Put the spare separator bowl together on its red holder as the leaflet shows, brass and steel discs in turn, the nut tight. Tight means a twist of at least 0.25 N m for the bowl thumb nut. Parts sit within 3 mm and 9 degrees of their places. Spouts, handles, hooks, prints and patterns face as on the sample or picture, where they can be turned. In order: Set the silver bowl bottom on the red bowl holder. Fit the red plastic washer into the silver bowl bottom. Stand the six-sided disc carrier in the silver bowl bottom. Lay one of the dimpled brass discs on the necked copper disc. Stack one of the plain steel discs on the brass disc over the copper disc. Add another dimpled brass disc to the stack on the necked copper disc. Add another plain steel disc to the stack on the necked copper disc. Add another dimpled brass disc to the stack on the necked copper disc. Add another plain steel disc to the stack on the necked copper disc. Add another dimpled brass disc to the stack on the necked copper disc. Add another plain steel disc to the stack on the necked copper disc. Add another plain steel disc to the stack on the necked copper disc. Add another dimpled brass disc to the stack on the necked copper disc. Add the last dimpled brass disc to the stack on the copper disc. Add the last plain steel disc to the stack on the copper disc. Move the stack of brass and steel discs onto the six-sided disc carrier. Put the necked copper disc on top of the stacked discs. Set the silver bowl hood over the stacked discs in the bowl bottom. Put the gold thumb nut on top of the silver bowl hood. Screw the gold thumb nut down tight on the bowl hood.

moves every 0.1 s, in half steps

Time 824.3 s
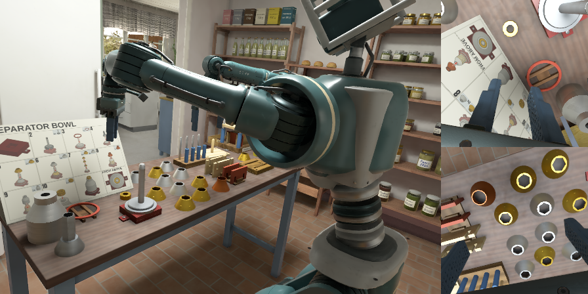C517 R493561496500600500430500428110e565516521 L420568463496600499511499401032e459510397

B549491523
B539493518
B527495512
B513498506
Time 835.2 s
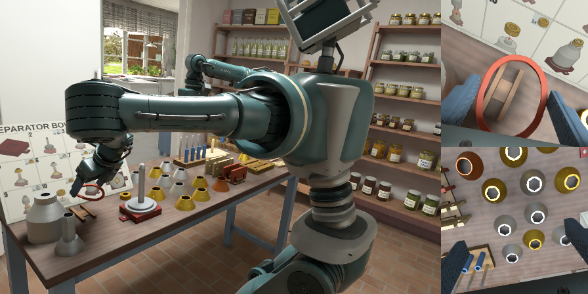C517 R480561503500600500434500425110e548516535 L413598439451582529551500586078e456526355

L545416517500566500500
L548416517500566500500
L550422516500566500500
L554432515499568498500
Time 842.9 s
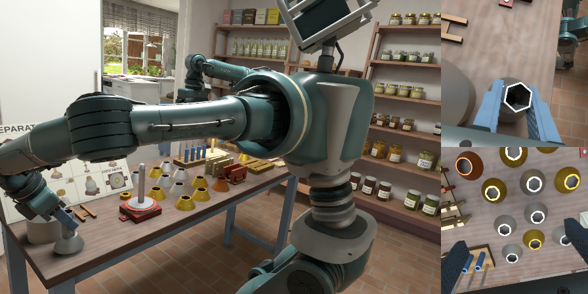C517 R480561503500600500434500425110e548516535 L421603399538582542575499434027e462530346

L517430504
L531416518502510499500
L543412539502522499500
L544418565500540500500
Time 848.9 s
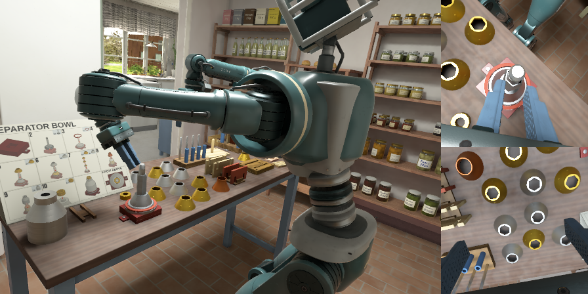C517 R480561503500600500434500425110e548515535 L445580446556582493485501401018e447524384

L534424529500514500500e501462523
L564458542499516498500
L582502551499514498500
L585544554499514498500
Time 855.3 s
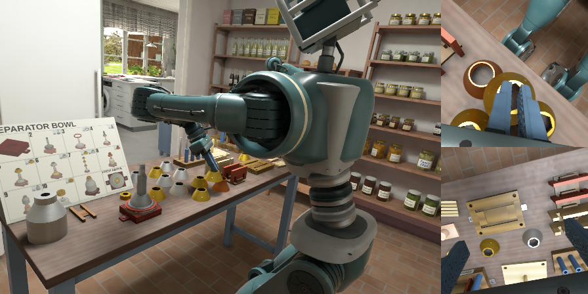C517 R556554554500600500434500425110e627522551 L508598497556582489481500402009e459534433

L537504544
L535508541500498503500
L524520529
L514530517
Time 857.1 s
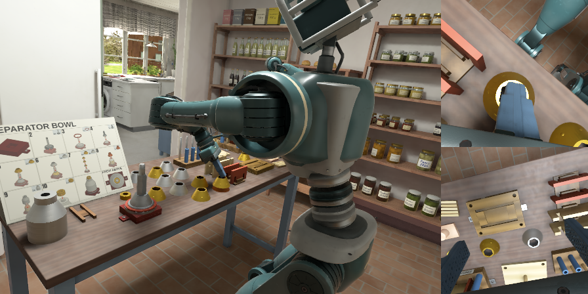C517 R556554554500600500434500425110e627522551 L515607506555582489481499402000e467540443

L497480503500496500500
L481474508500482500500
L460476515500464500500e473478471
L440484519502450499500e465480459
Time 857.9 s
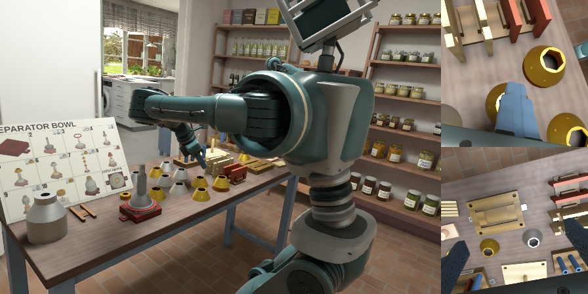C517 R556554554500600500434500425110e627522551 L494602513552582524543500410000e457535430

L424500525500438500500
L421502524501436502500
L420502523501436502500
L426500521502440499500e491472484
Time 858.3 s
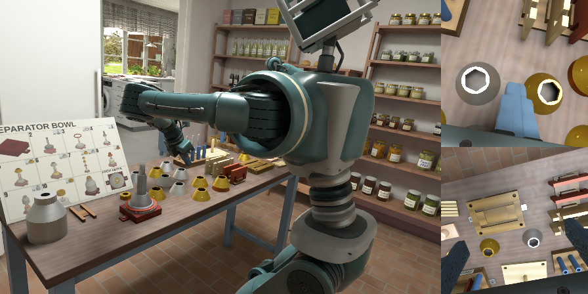C517 R556554554500600500434500425110e627522551 L477602518536582545578500438000e454532424

L433500517502448499500
L451500513500462500500
L468500509500476503500
L485500504501488502500
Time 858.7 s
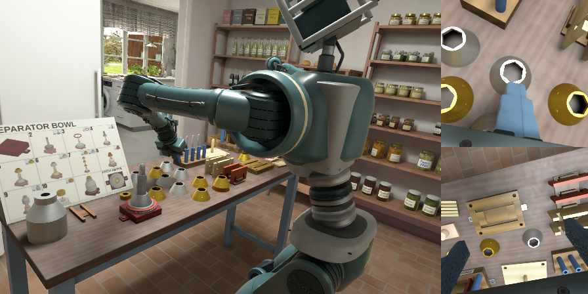C517 R556554554500600500434500425110e627522551 L468602520523582553591500459000e453527423

hold
hold
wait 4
L503502500
hold
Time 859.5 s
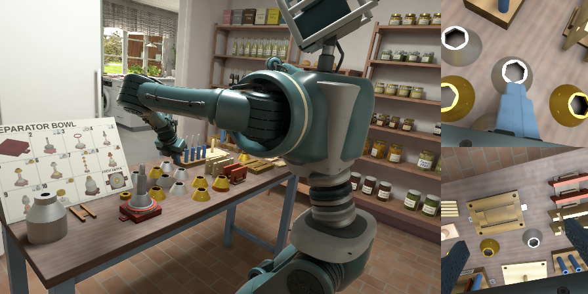C517 R556554554500600500434500425110e627522551 L468602520523581553591500460000e453527423

hold
hold
L504504507
L507510518497500500500
L513520531
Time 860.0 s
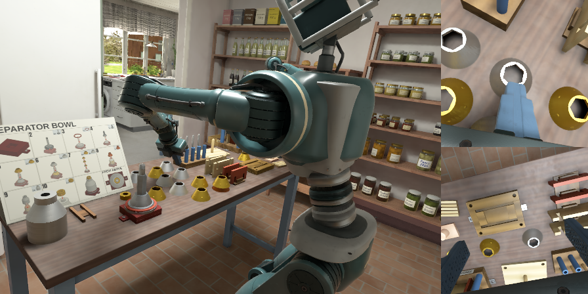C517 R556554554500600500434500425110e627522551 L469604522523582553591500460000e454528425

L517528538
L514530532
L509528524
L503522510
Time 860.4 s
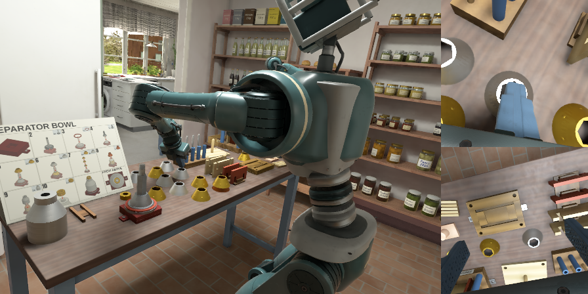C517 R556554554500600500434500425110e627522551 L472609528523582552591500459000e458533432

L503518503
L500510500
L500504500500500500511
hold
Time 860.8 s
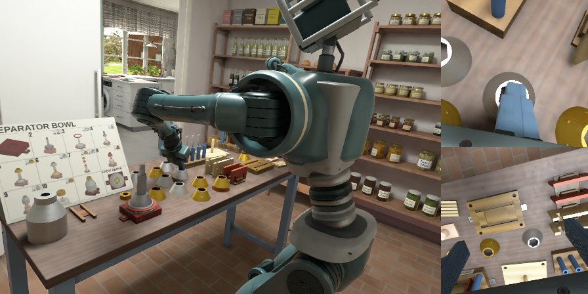C517 R556554554500600500434500425110e627522551 L472612529523582552591500460000e458535432

hold
hold
hold
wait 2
Le497520490
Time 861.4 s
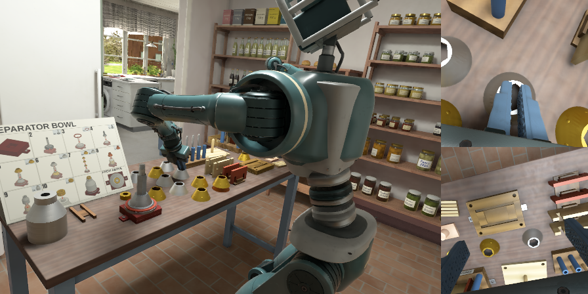C517 R556554554500600500434500425110e627522551 L472612529523582552591500459009e458535432

Le496534485
Le497538484
Le500538484
Le503540487
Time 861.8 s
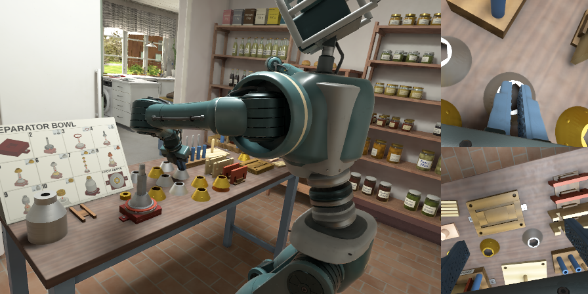C517 R556553554500600500434500425110e627522551 L472612529523582552591500459009e458542429

L498492501
L500482500
L508464494500494500500
L517450483500484500500e479462476
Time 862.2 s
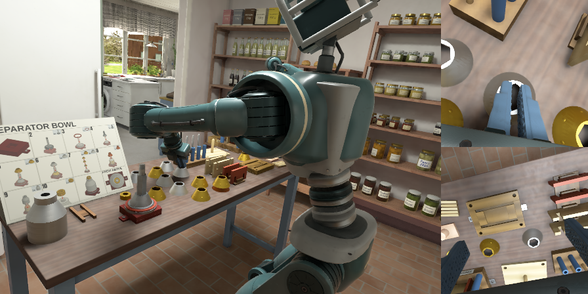C517 R556554554500600500434500425110e627522551 L472608528523582552592499461009e457543428

L530450470501474502500
L541462455500464500500
L550474448499458498500e484480469
L556478440499450498500e489520465
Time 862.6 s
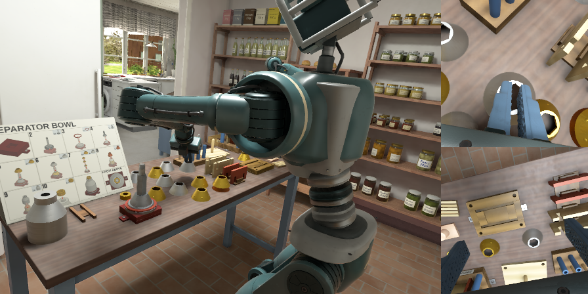C517 R556554554500600500434500425110e627522551 L480600520510582556599500483009e453534421

L564480433500442500500e496538477
L560482434501444502500
L556488440503450500500
L542496454502462499500
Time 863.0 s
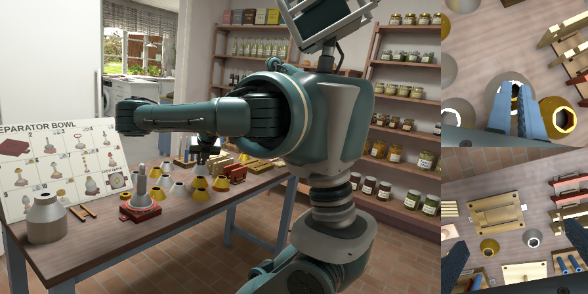C517 R556554554500600500434500425110e627522551 L493597506487582556598500522009e453541418

L528498471499476498500
L514498486500488500500
L506500495500496500500
hold
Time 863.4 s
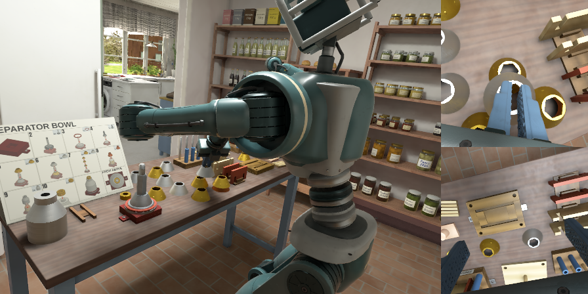C517 R556554554500600500434500425110e627522551 L497596502481582554594500533009e454543420

hold
L510500502
L522502508
L538504515
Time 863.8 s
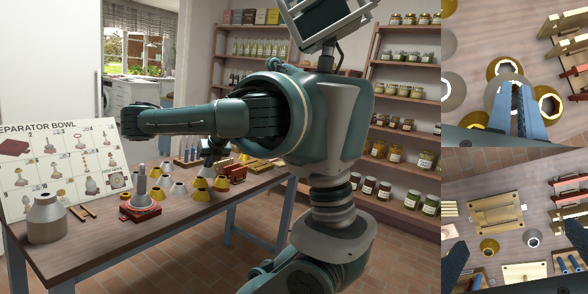C517 R556554554500600500434500425110e627522551 L499597503481582554594500533009e455544422

L552506519499500498500e526506549
L558506519
L555510519
L539520512
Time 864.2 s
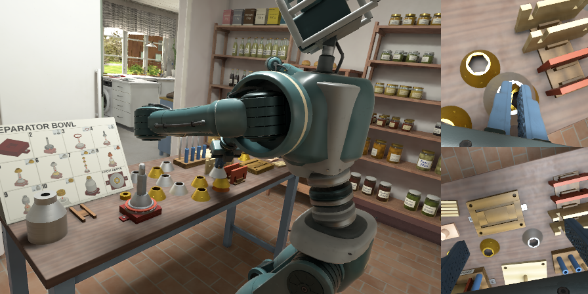C517 R556554554500600500434500425110e627522551 L510598507482583553594500533009e461546432

L522530508
L507534502
L503532500
L500524500
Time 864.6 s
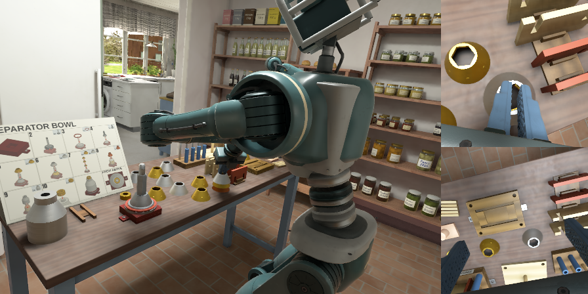C517 R556554554500600500434500425110e627522551 L513605508482583553594500533009e463550434

L500516500
L500508500499498498500
hold
L500500500500500500500
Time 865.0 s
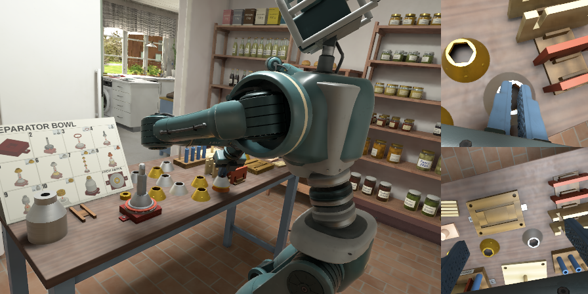C517 R556554554500600500434500425110e627522551 L513607508482583553594499533009e464552434

hold
L500500500500500500495
hold
hold
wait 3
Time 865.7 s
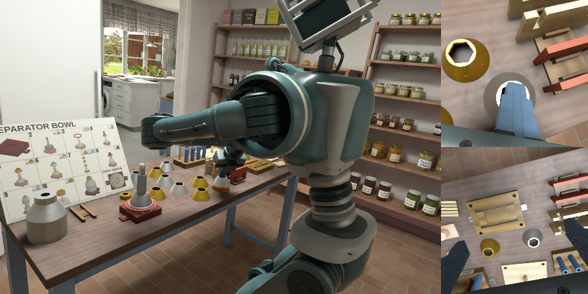C517 R556554554500600500434500425110e627522551 L513607508482583553594499533000e464552434

L500488500
L493476501
L464474504500498500500
L432480510500496500500e473474471
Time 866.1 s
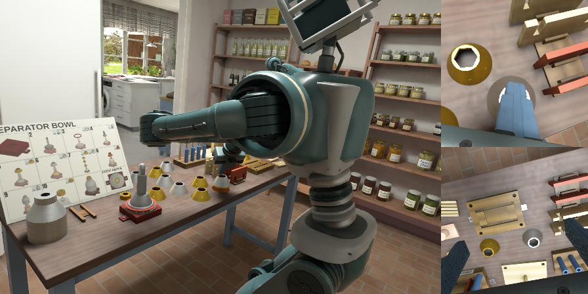C517 R556554554500600500434500425110e627522551 L510603508482583553594499534000e462550432

L401488516500492500500e465468459
L382498518501492502500
L371502520501490502500
L371504517500490500500
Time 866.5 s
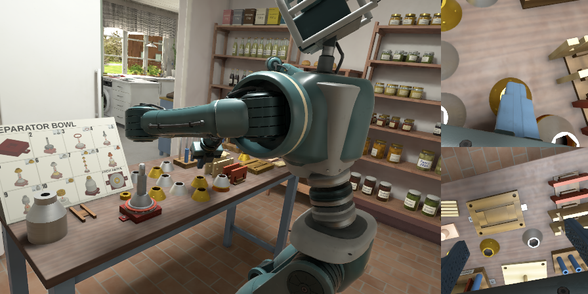C517 R556554554500600500434500425110e627522551 L487602512478583552592499539000e455545423

L369502518498490501500
L375502519501492502500
L388502519501492502500e493486488
L402502514501492502500
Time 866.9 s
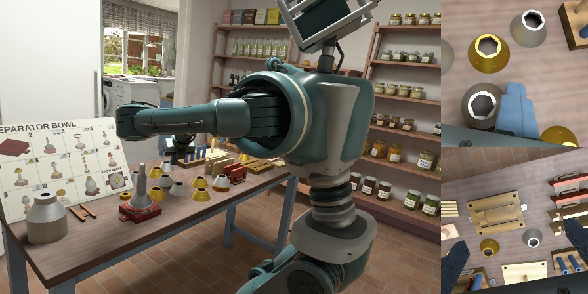C517 R556554554500600500434500425110e627522551 L460603515474582551589500545000e453542418

L432500510
L457500505500498500500
L481500503500498500500
hold
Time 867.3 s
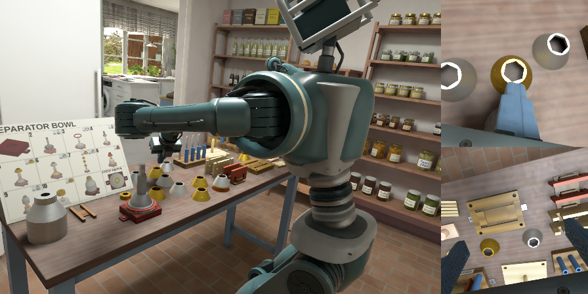C517 R556554554500600500434500425110e627522551 L450603517473582550588500548000e452541417

hold
hold
L498504507
L492512515
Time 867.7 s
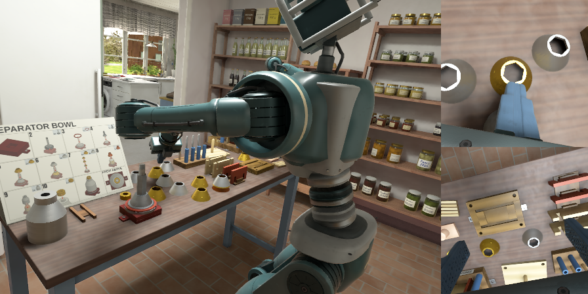C517 R556554554500600500434500425110e627522551 L450603518473582550588500548000e453542418

L483522530
L478528536
L483530533
L488528520
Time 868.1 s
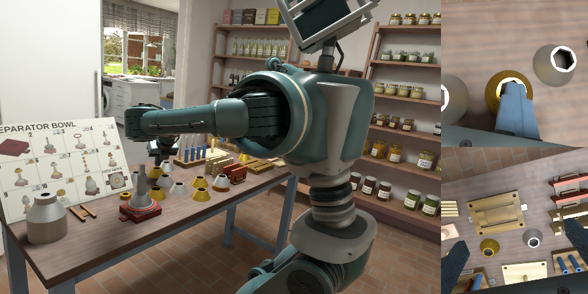C517 R556554554500600500434500425110e627522551 L446609524473582550588500548000e456545424

L495522509
L497518503
L500510500
L500504500501500502511
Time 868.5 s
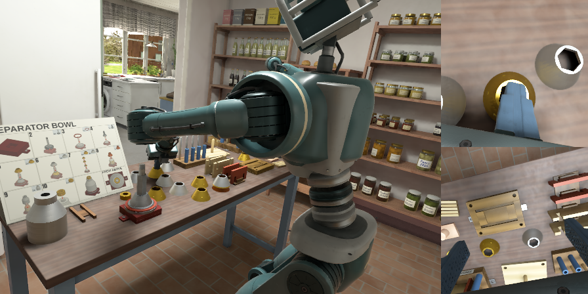C517 R556554554500600500434500425110e627522551 L445612525473582550588500548000e457547425

hold
hold
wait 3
L500488500
L503472497
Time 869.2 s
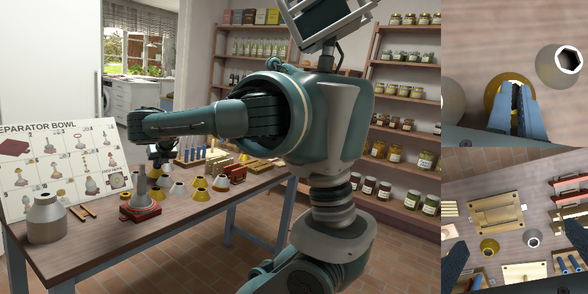C517 R556554554500600500434500425110e627522551 L445612525472582550588500548009e457547425

L518452493
L536440483500504500500
L566442470500508500500e481466474
L592452457500510500500e482470473
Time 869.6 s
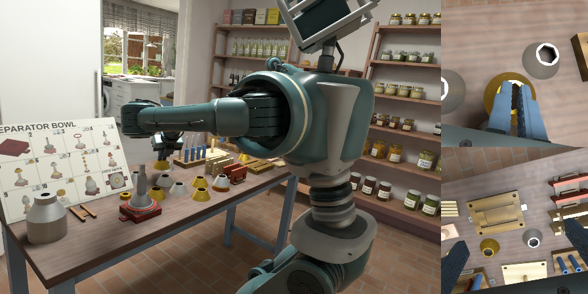C517 R556554554500600500434500425110e627522551 L453600522474582551589500545009e454541421

L608470451500510500500
L612484447499510498500
L614494446499510498500
L614498449500510500500e503506503
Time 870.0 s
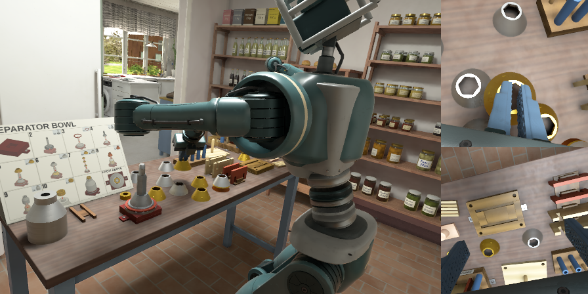C517 R556554554500600500434500425110e627522551 L476596511478582553592500539009e452540417

L605500454500510500500e505508509
L587502461499508498500e506508513
L558502472499506498500
L537502482
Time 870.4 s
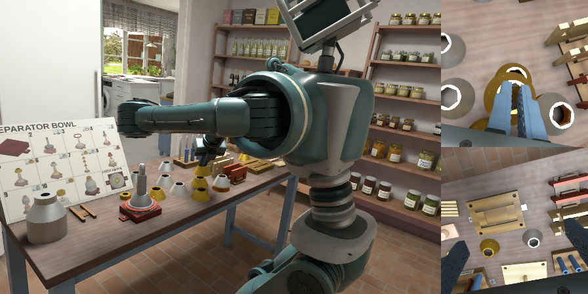C517 R556554554500600500434500425110e627522551 L494596502481582554594500533009e453542419

L518500493
hold
hold
L500500500
hold
